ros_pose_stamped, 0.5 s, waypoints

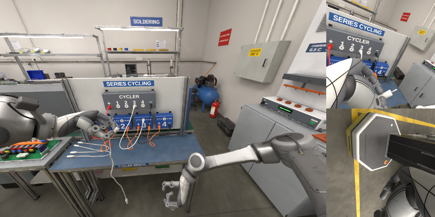R 428 -31 744, 21 87 -44, -82 -9 -57, 13, tips 16 30 122, 18 72 124, 7 47 80, -11 44 72. L 449 132 1109, -5 -82 -57, -100 7 0, 0, tips 18 -40 122, 20 -61 123, 7 -47 73, -11 -44 65. Base. Camera 146 -7 1339, 90 -7 -44, -8 -100 0
right_pose: {position: {x: 0.4282, y: -0.0309, z: 0.7443}, orientation: {x: -0.718, y: 0.450, z: 0.169, w: 0.503}}
right_gripper: {position: 0.0133}
right_thumb: {thumb_x: 0.0163, thumb_y: 0.0300, thumb_z: 0.1221}
right_index: {index_x: 0.0178, index_y: 0.0721, index_z: 0.1239}
right_middle: {middle_x: 0.0068, middle_y: 0.0469, middle_z: 0.0798}
right_ring: {ring_x: -0.0106, ring_y: 0.0437, ring_z: 0.0715}
left_pose: {position: {x: 0.4495, y: 0.1319, z: 1.1091}, orientation: {x: 0.605, y: -0.647, z: 0.317, w: 0.339}}
left_gripper: {position: 0.0000}
left_thumb: {thumb_x: 0.0179, thumb_y: -0.0400, thumb_z: 0.1223}
left_index: {index_x: 0.0195, index_y: -0.0607, index_z: 0.1234}
left_middle: {middle_x: 0.0073, middle_y: -0.0472, middle_z: 0.0726}
left_ring: {ring_x: -0.0109, ring_y: -0.0443, ring_z: 0.0655}
base: {forward: 0.0000, left: 0.0000, turn_left: 0.000}

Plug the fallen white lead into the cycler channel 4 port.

right_pose: {position: {x: 0.4327, y: 0.0459, z: 0.7108}, orientation: {x: -0.618, y: 0.583, z: 0.236, w: 0.472}}
right_gripper: {position: 0.0135}
right_thumb: {thumb_x: 0.0166, thumb_y: 0.0298, thumb_z: 0.1221}
right_middle: {middle_x: 0.0068, middle_y: 0.0470, middle_z: 0.0799}
right_ring: {ring_x: -0.0106, ring_y: 0.0436, ring_z: 0.0709}
left_pose: {position: {x: 0.4498, y: 0.1324, z: 1.1184}, orientation: {x: 0.603, y: -0.644, z: 0.321, w: 0.344}}
left_thumb: {thumb_x: 0.0189, thumb_y: -0.0448, thumb_z: 0.1205}
left_index: {index_x: 0.0194, index_y: -0.0560, index_z: 0.1210}
left_middle: {middle_x: 0.0072, middle_y: -0.0472, middle_z: 0.0727}
base: {forward: 0.0001, left: 0.0000, turn_left: 0.000}
